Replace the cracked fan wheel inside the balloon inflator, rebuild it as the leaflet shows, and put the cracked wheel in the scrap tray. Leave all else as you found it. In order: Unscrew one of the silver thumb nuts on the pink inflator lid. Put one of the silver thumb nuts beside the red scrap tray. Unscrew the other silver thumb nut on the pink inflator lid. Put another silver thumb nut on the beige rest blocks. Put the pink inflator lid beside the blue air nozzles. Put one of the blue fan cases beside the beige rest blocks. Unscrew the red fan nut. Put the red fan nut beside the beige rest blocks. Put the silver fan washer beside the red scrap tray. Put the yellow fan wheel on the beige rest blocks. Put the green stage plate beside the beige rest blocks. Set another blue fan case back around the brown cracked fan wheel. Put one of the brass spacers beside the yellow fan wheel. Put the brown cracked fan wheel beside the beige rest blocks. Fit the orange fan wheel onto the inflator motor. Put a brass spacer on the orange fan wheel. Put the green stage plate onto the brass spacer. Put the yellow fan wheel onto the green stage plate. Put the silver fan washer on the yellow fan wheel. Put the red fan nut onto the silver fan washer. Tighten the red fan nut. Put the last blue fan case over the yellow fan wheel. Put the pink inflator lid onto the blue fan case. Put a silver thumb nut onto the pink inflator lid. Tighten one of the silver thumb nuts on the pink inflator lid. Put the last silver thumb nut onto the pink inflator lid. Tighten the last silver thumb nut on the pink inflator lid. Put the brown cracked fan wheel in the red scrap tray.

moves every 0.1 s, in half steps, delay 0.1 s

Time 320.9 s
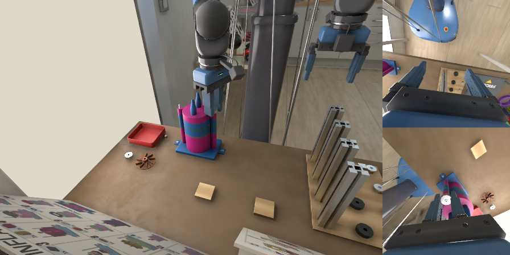C537 R508579366500600500423500436025e509526445 L588566377500600500593500464094e639515439

hold
R499500502500504500514
R499500502500504500509
hold
hold
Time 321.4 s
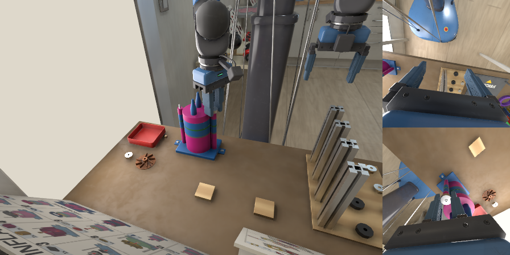C537 R508579366500600500422500437026e509526446 L588566377500600500593500464094e639515439

hold
R500498500
hold
hold
hold
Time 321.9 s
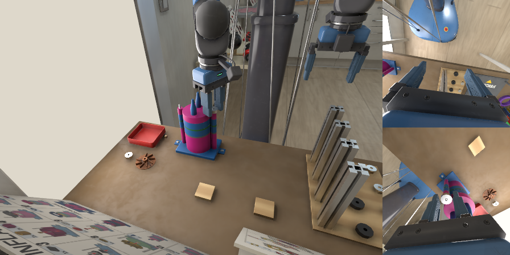C537 R507579366500600500421500438034e509526446 L588566377500600500593500464094e639515439

R500494500
R500486500
R500476500
R500468500500496500500
R496456499500476500500
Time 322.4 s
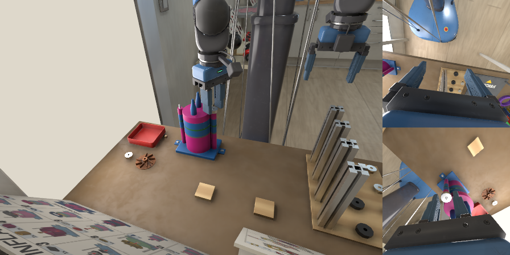C537 R507575366500600500421500438034e509526445 L588566377500600500593500464094e639515439

R487448500500454500500
R473452499500428500500
R460464499500408500500
R446482499500402500500
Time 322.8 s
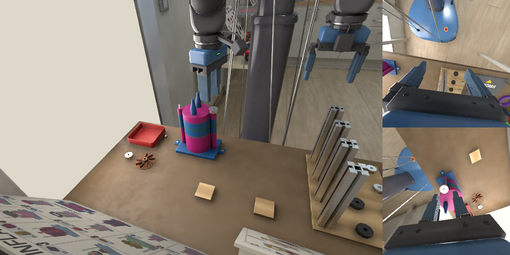C537 R503565366500600500454500411034e509526443 L588566377500600500593500464094e639515439

R434498497502404501500
R429512498502406501500
R429522498500404500500
R431530498500404500500
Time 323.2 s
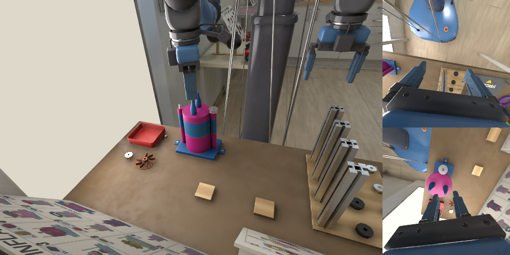C537 R489565365501600500525500403034e509526440 L588566377500600500593500464094e639515439

R433536499499402502500
R433540499499402502500
R433542499499400502500
R434544497499398502500
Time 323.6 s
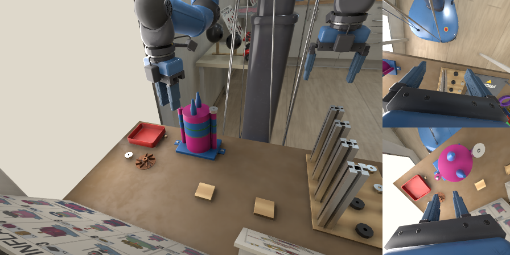C537 R474573365501600500584499446034e506526436 L588566377500600500593500464094e639515439

R434548497499398502500
R435548498499398502500
R437552498499396502500
R437554498499394502500
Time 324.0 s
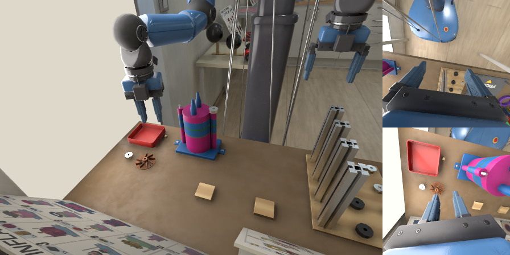C537 R460584364501600500598499521034e502525431 L588566377500600500593500464094e639515439

R437556498499392502500
R437558498499396502500
R442560498499414502500
R446560499499438502500
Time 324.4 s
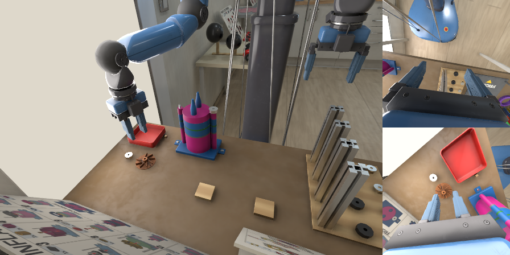C537 R446597364501600500555500583034e494523424 L588566377500600500593500464094e639515439

R456556498499468502500
R467550497499490502500
R481538500
R491524501
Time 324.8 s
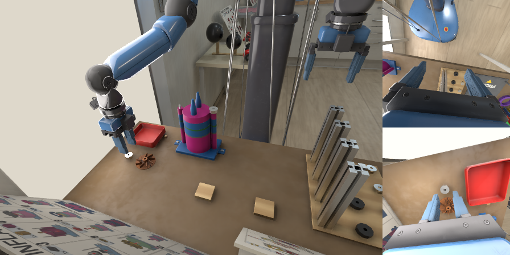C537 R437609363500600500536500593034e487520418 L588566377500600500593500464094e639515439

R498512499500500500500
R500502500
hold
hold
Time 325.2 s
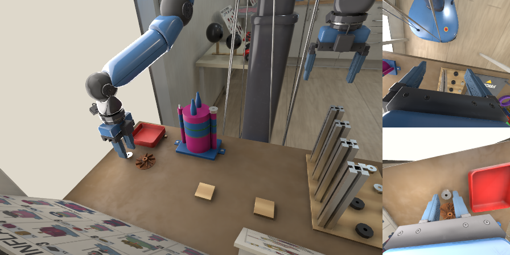C537 R436611363500600500536500593034e486519417 L588566377500600500593500464094e639515439

hold
R500516500
R500530500
R500526500
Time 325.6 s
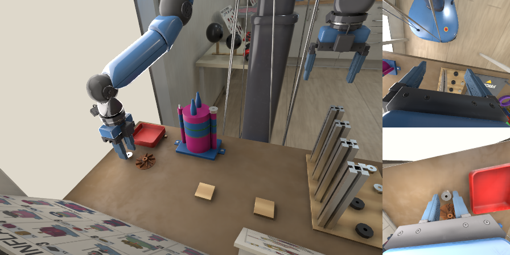C537 R436614363500600500536500593034e484518415 L588566377500600500593500464094e639515439

R500516500
R500508500
hold
hold
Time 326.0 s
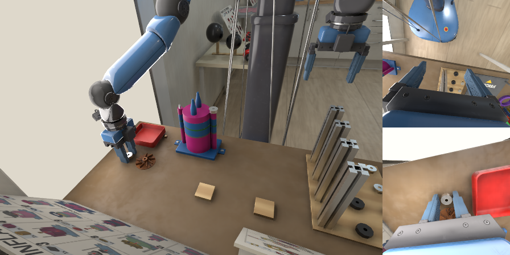C537 R436617363500600500536500593034e483518414 L588566377500600500593500464094e639515439

R500498500500500500486
hold
hold
hold
hold
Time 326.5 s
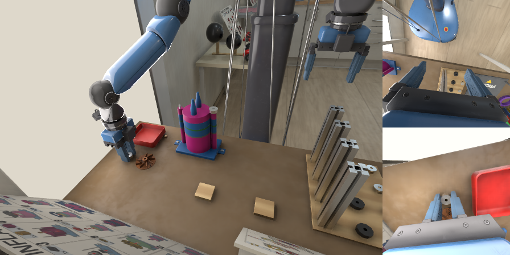C537 R436616363500600500536500593024e483518414 L588566377500600500593500464094e639515439

hold
R500484500
R502466501499498502500
R511442504500488500500
R523424506500474500500
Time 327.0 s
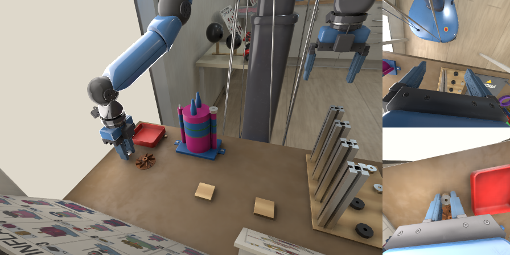C537 R437611363500600500535500594024e487520418 L588566377500600500593500464094e639515439

R535410509500458500500
R548406514501446498500
R556408515503442499500
R563412515503440499500
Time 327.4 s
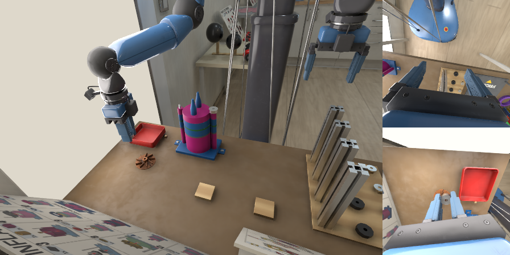C537 R445592366500600499502501600024e497524428 L588566377500600500593500464094e639515439

R566414518501440498500
R570418519501440498500
R576422519501440498500
R578430520503440499500
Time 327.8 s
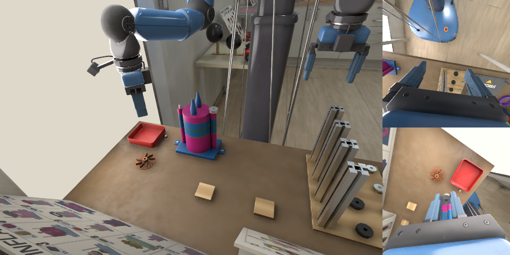C537 R459573369499600499458500591024e505526436 L588566377500600500593500464094e639515439

R570448519503440499500
R560466516501444498500
R553482513501454498500
R547496511501466498500
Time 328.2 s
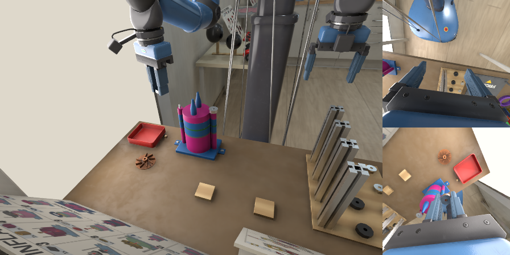C537 R474562373499600500424500565024e509526442 L588566377500600500593500464094e639515439

R539516511501482498500
R531534508
R521548507
R511554504
